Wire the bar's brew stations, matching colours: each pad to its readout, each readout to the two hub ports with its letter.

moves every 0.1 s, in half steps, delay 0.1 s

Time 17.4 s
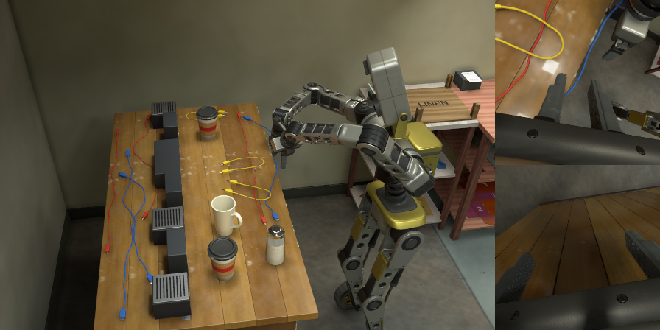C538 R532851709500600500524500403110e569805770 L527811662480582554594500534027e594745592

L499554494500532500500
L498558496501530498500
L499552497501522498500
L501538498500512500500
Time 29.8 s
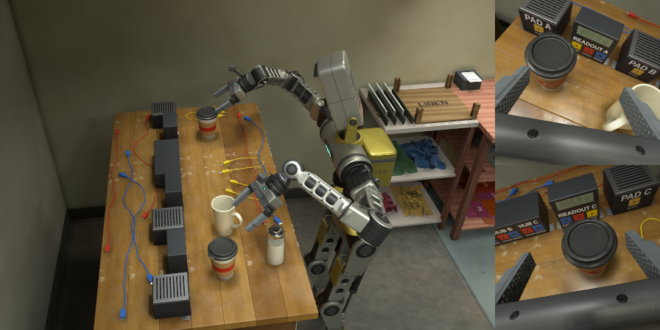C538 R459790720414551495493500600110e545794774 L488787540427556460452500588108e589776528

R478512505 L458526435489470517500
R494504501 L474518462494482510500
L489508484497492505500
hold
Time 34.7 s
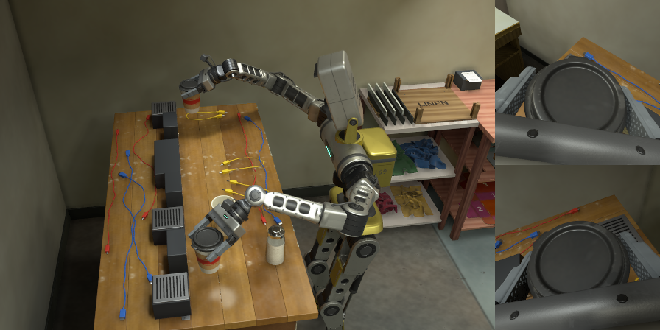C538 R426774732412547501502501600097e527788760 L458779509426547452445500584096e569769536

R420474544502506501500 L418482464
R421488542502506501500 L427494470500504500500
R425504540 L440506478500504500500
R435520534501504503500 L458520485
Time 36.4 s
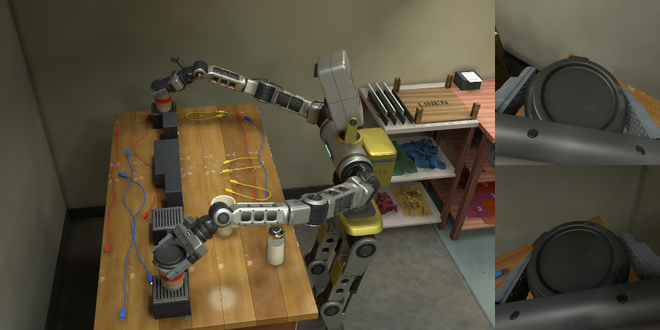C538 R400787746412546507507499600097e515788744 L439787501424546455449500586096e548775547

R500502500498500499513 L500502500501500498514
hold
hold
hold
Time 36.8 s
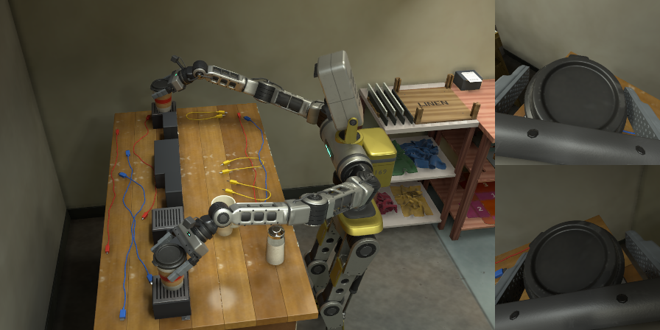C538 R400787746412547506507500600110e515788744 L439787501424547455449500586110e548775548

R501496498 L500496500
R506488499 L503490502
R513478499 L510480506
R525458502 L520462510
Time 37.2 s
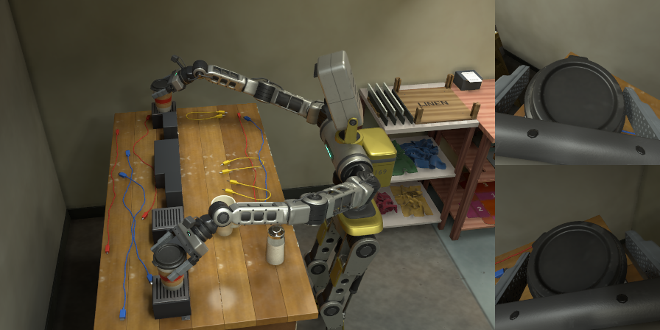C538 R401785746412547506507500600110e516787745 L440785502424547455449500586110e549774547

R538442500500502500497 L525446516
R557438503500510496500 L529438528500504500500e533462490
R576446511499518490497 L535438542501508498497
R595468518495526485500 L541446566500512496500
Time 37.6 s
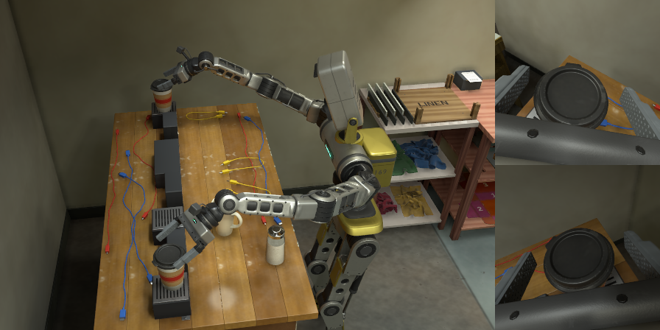C538 R411774746413549511512500599104e521783751 L445774507424547456450500587110e556767544

R609498522496532481497 L544460587502516494500
R606536523494536480500 L547478601504518493500
R590570519492536478497 L551494606504520493497
R558602513491536477500 L551510609503520492500
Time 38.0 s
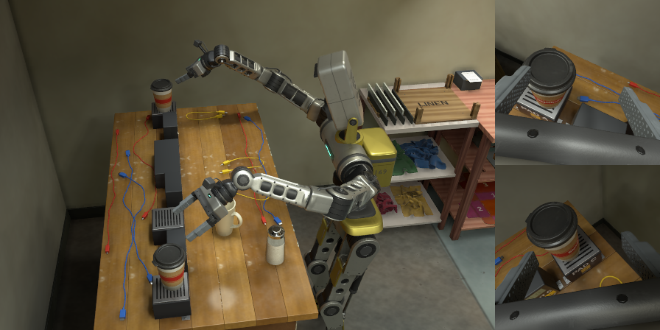C538 R434776751425560528536501593098e529785761 L455767526421551467461500592104e568763539

R529620507490538479497e503524507 L550520608503520492497
R497624501489538481500 L550530608503520492500e533500486
R475612498487534482497 L550538608503522492497e529500488
R472584496491526487500 L550548608503522492500
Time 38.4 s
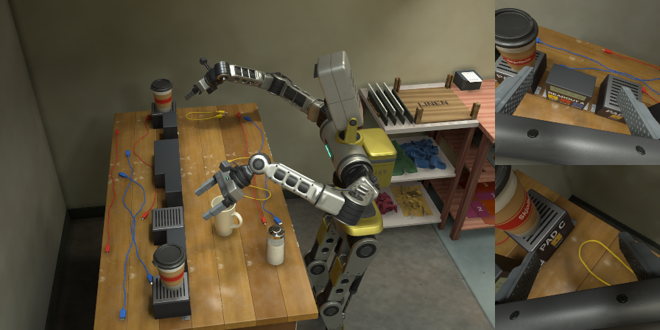C538 R437804752447574542563501578092e526790758 L468772553419556481478501597098e575764536

R477552495495516492497 L548560602504520491500
R488522497498508496500 L543564592503520492500
R496506500498502499497 L537566579503518492500
L526556555502514494500
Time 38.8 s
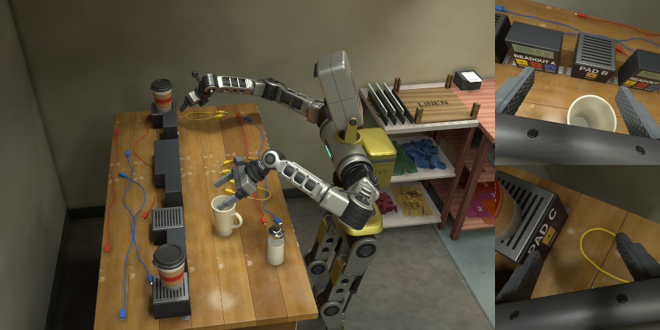C538 R434811751454577544569500572086e522792754 L477784571420560492490501600098e577767534

R500500500500498500497 L514538533500510496500
L506520513
R500500500500500500497
hold
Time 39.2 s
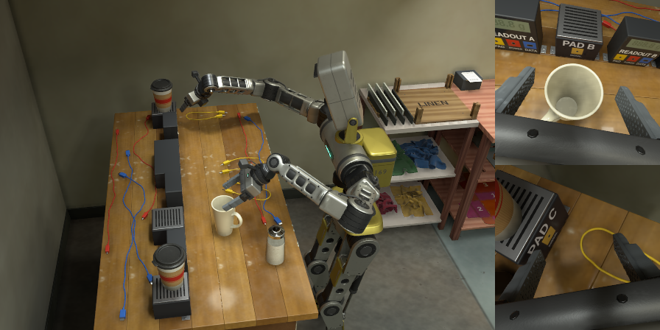C538 R434811751453577544569500573080e522792754 L480791577422562497496501600098e577768533

R500500500500500500497
hold
R500502500500500500497 L497502501
R496512502 L493510500
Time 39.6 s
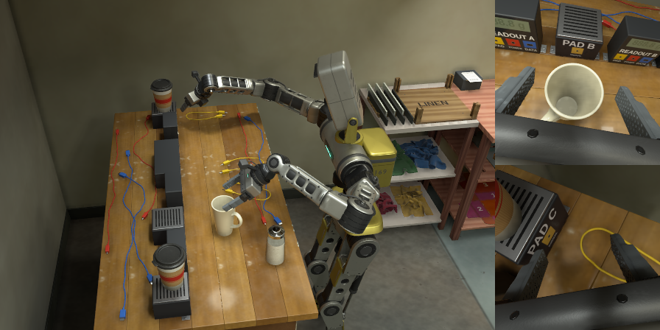C538 R433811751453577544569500573074e522792754 L480791577422562497496500600098e577768533

R490524508500500500497 L486520500e494498501
R484542514 L476536501502500501500e489502502
R482556517500500500497 L471548501
R484556514 L477552499
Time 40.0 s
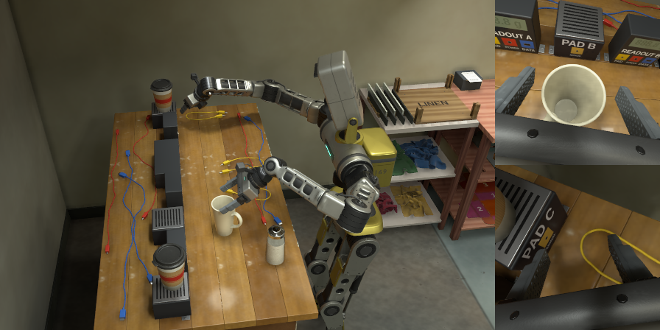C538 R431818754454577544569500573068e522795754 L476797577421562497496500600098e574769534

R490546508502500501497 L486546500
R495530504 L494532501
R499516502500500500497 L498520499
R500506500
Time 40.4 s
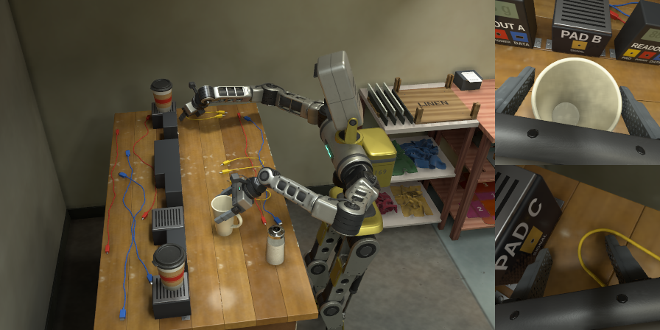C538 R429827755453577544569500573062e522798754 L473806577421562497496500600098e572772533

R501502498500500500497 L500502500
hold
R500500500500500500497
L500500500500500500497
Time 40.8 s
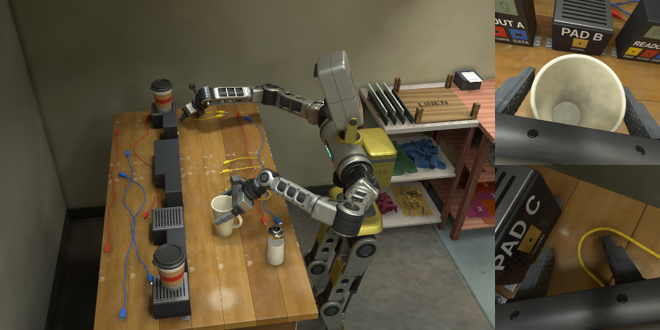C538 R429827755453577544569500573056e522798754 L473806577421562497496500600098e572772533

R500500500500500500497
L500500500500500500497
R500500500500500500497
L500500500500500500497
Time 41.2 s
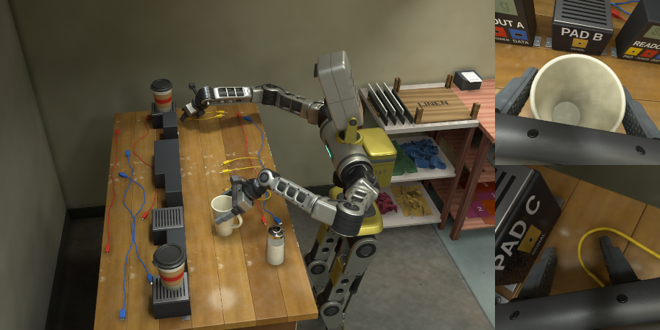C538 R429827755453577544569500573050e522798754 L473806577421562497496500600092e572772533

R500500500500500500497
L500500500500500500497
R500500500500500500497
L500500500500500500497
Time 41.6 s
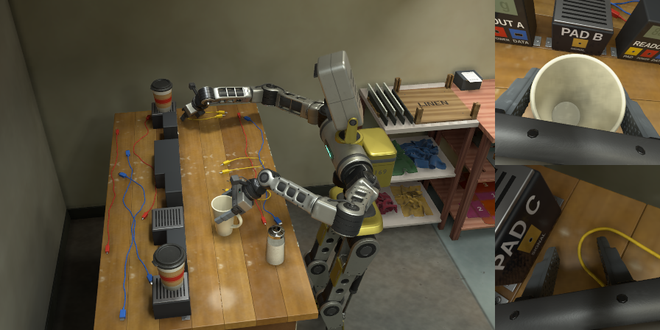C538 R429827755453577544569500573044e522798754 L473806577421562497496500600086e572772533

R500500500500500500497
L500500500500500500497
R500500500500500500497
L500500500500500500497
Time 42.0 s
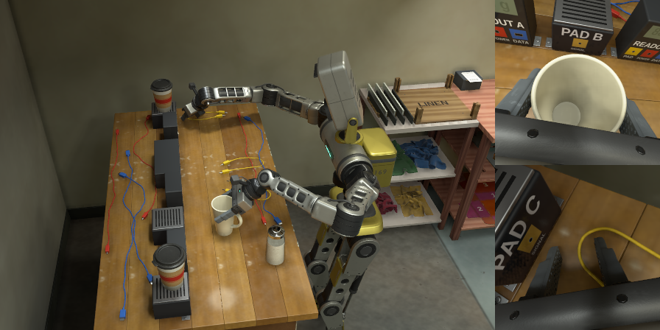C538 R429827755453577544569500573038e522798754 L473806577421562497496500600080e572772533

R500500500500500500497
L500500500500500500497
R500500500500500500497
hold
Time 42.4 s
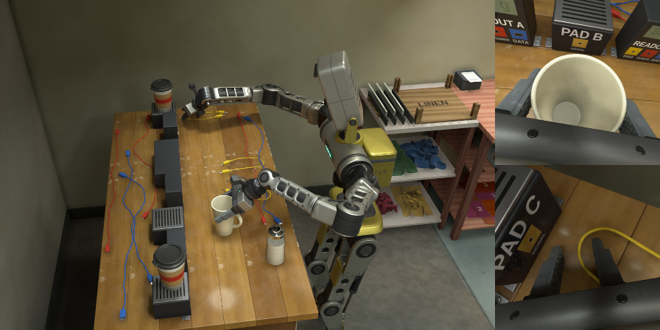C538 R429827755453577544569500573032e522798754 L473806577421562497496500600079e572772533

R500500500500500500497
hold
R500500500500500500497
hold
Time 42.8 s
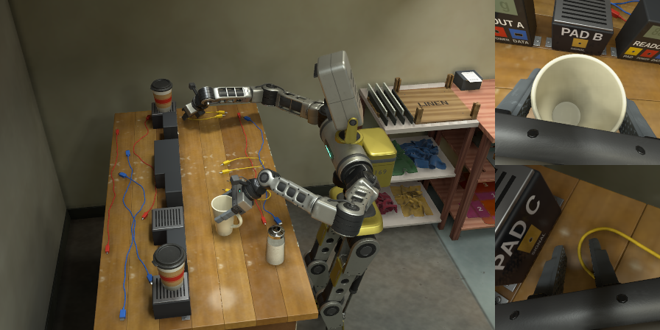C538 R429827755453577544569500573026e522798754 L473806577421562497496500600079e572772533

R500500500500500500497
hold
R500500500500500500497
hold
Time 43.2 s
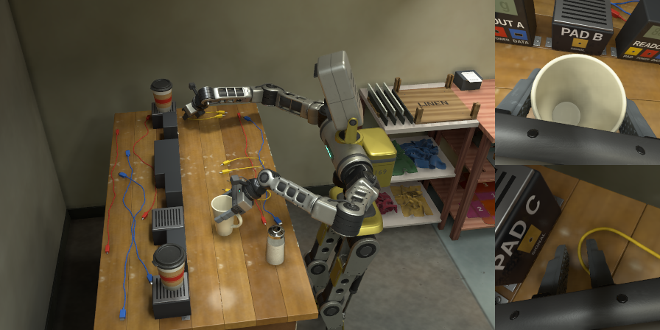C538 R429827755453577544569500573020e522798754 L473806577421562497496500600079e572772533

R500500500500500500497
hold
R500500500500500500497
hold
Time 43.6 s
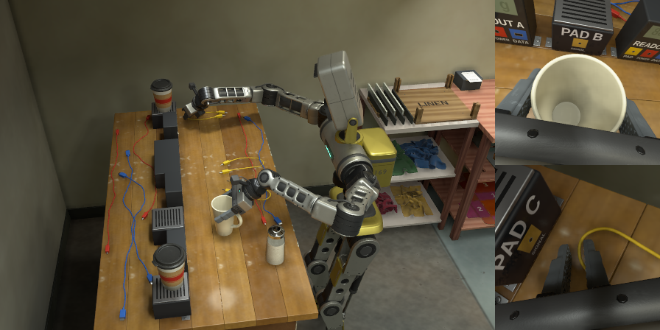C538 R429827755453577544569500573014e522798754 L473806577421562497496500600079e572772533

R500500500500500500497
hold
R500500500500500500497
hold
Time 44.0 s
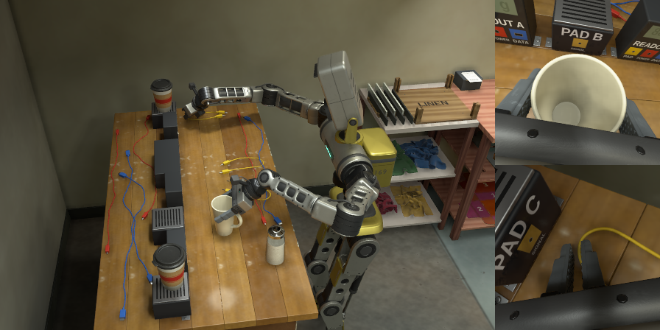C538 R429827755453577544569500573006e522798754 L473806577421562497496500600079e572772533

hold
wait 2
R500500500500500500519
hold
hold
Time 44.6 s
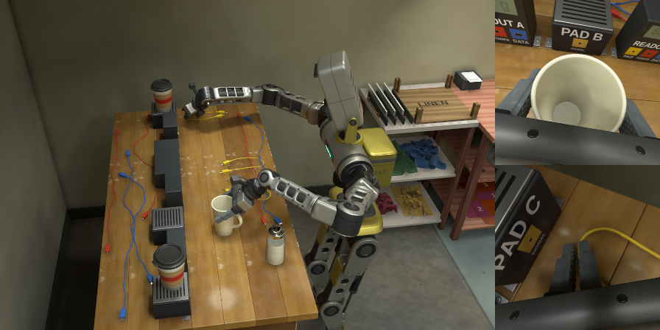C538 R429827755453577544569500573025e522798754 L473806577421562497496500600079e572772533

hold
R503492499 L500498500
R507478497 L500492500
R513458491 L498480499
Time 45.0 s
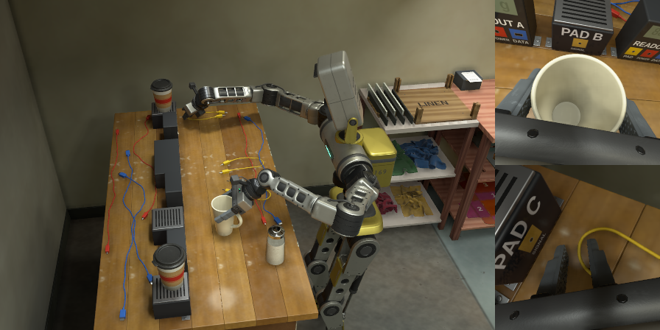C538 R430825755453577544569500573025e522797754 L473806577422562497496500600079e572772533

R516436486500498500500 L497464501
R518434487 L493450500e499478509
R514448490 L484436499e493472515
R509470494 L468428498500502500500e484470521
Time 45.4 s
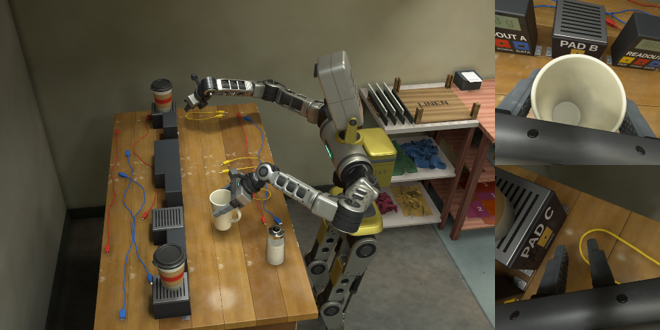C538 R433812752453577544568500573025e522793755 L471796577422562497496500600079e572768535

R502488497 L454426497e473470528
L443426497e464470534
L434432496e455474540
L424440496499502502500e446480546
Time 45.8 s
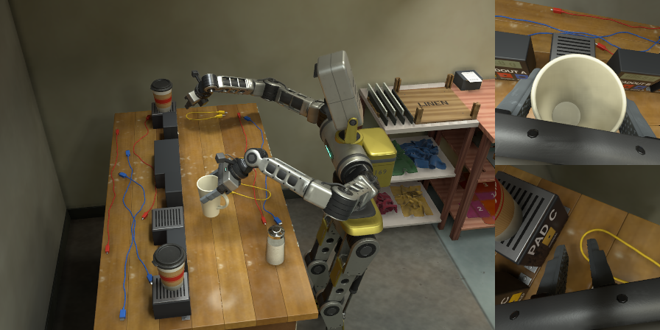C538 R433810752453577544568500573025e522792754 L457779576422562498497500600079e563761543

L418450495e440486552
L414462493e436494559
L412478493e432506566
L416498494e433516564
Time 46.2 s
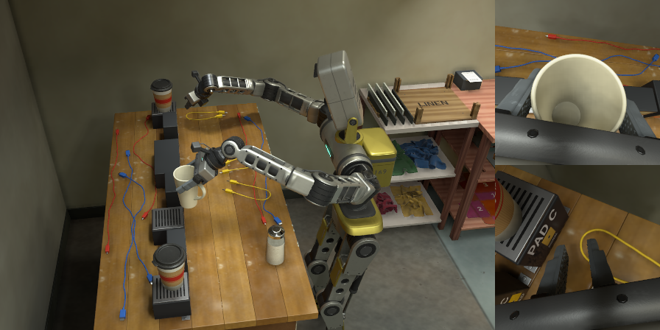C538 R433811752453577544568500573025e522792754 L437772575422562499499500600079e549760556

L428518494499502502500e441524555
L445534493e458526540
L464544493
L481546497
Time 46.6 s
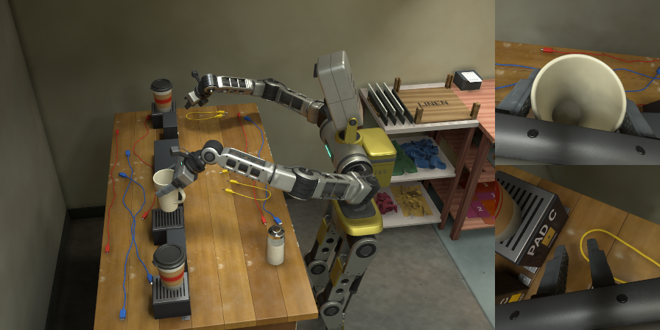C538 R433811752453577544568500573025e522792754 L427779574421562500500500600079e539765565

L494542498
L501534498
L501524498
L500516500501500498500
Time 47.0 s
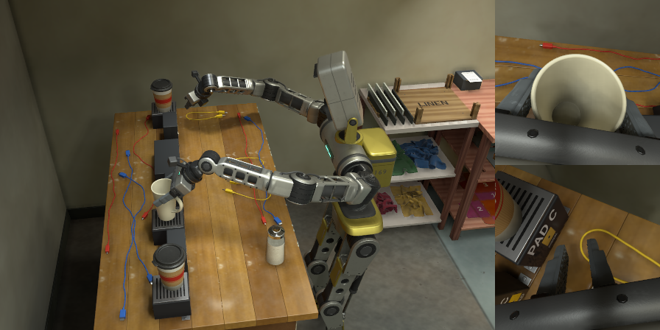C538 R433810752453577544568500573025e522792754 L426787574421561500499500600079e539768563

L502508501
hold
hold
hold
L500502500500500500527
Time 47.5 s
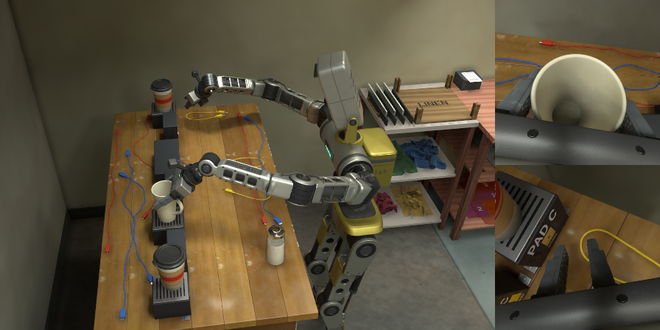C538 R433811752453577544568500573025e522792754 L426788574421562500499500600079e539769562

hold
hold
hold
R500502500
R497512505 L500500500
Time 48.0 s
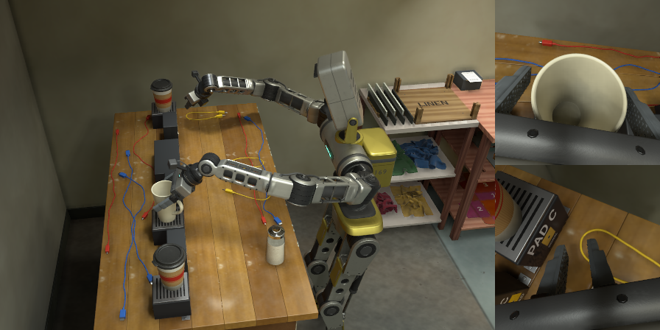C538 R433811752453577544568500573025e522792754 L426788574421562500499500600106e539769562

R490526508
R485544512
R481556514
R484556514
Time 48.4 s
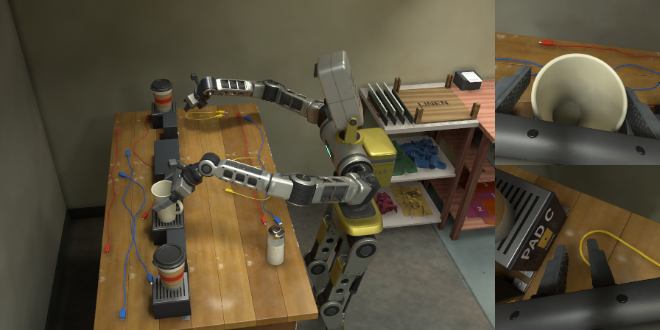C538 R431820754453577544568500573025e522795754 L426788574421562500499500600106e539769562

R490548508
R495532504
R499516502
R500506500
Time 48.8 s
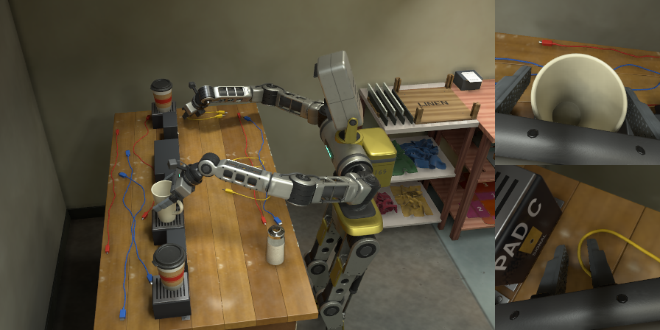C538 R429827755453577544568500573025e522798754 L426788574421562500499500600106e539769562

hold
R500502500500502500497
hold
R500502500498500499497
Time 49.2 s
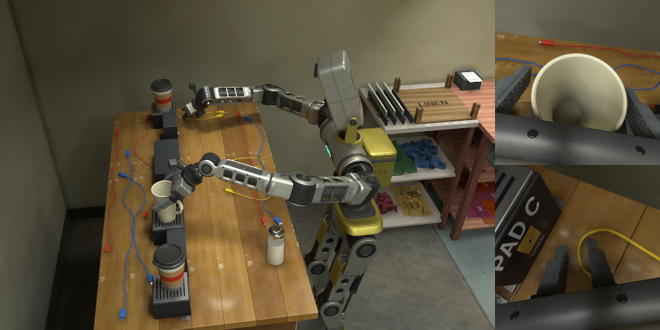C538 R429827756453576544569500572022e522798754 L426788574421562500499500600106e539769562

hold
R498502499500500500497
hold
R498502499500500500497
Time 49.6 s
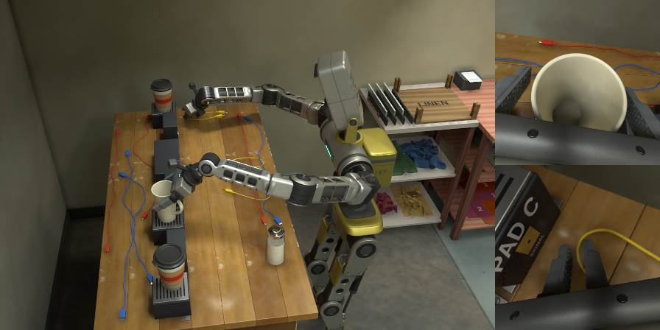C538 R429827756453577544569500572016e522798754 L426788574421562500499500600106e539769562

hold
R498502499500498500497
hold
R500502500500500500497
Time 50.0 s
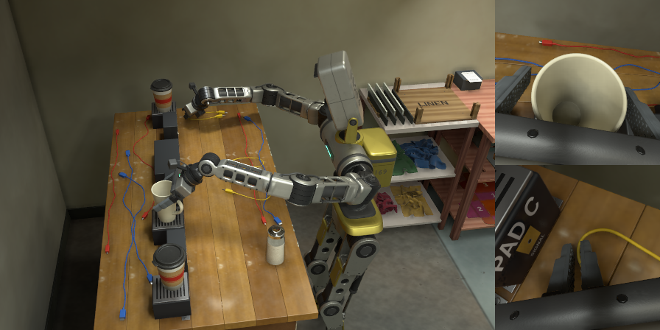C538 R429827755453576544568500573009e522798754 L426788574421562500499500600106e539769562

hold
hold
hold
R500496500 L503490499
R502488501501500503500 L507480500
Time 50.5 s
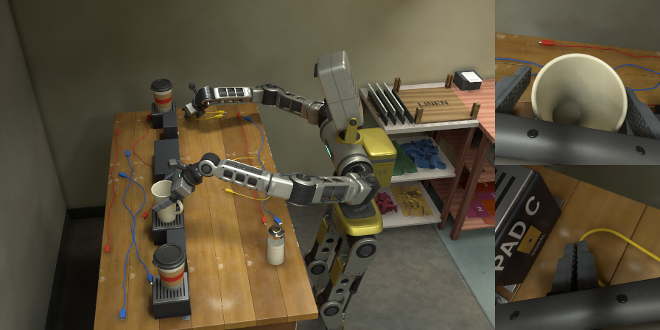C538 R429827755453576544569500573003e522798754 L426788574421562500499500600106e539768562

R511470502504500505500 L516462501
R518454505506500506500 L525446502
R527436506508498510500 L536436499
R536420507510496511500 L548438500499500497497
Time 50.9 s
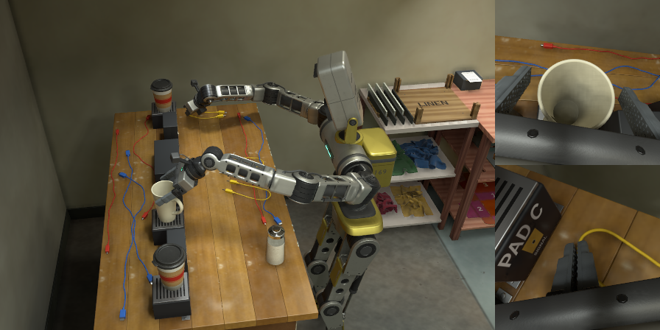C538 R432819756450573547568500573003e525796758 L430778574421562500499500600106e543763561

R546408510510494511500 L569444497502500494500
R552400512511492512500 L589454495501502491497
R556396510511490512500 L608468491499502490500
R556394510509488513500 L620482491499500490497
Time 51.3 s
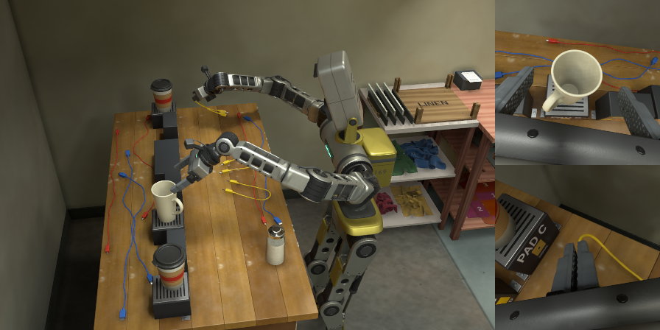C538 R442799758441564549564500577003e533791765 L447767573424565500500500600100e555757552

R551392509507488512500 L624494492500500488500e583492444
R545390508508488510500 L623500493500502488497e582498450
R535396501507488507500 L623506493500502488500
R525404490504484505500 L624514492500502486497
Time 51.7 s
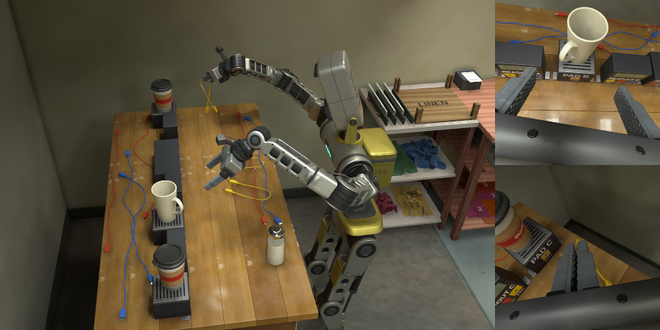C538 R453775760431556547557501582003e538786769 L474765572429570500500500600094e573758540

R513420480502476504500 L622520491500502486500
R504440472501466503500 L621524492501500487497
R497460465500456500500 L620530494500500488500
R494474461500448500500 L618536495499502487497
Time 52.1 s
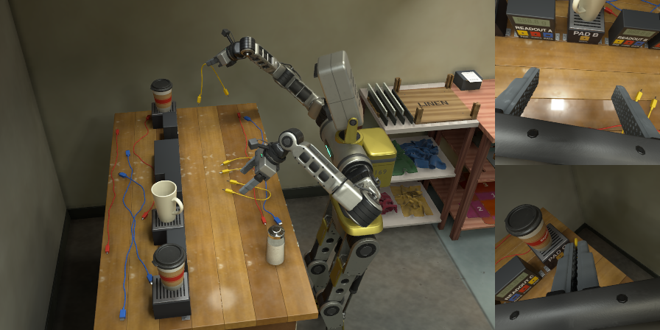C538 R456759755422554531537500593003e538782768 L501769570435576501501500600088e588766531

R497486465499446502500e519506515 L606544494499502487500
R498496470499448502500e522508517 L589546495500500488497
R497504479499456502500 L562538497501500491500
R497516482500466500500 L537528498502500494497
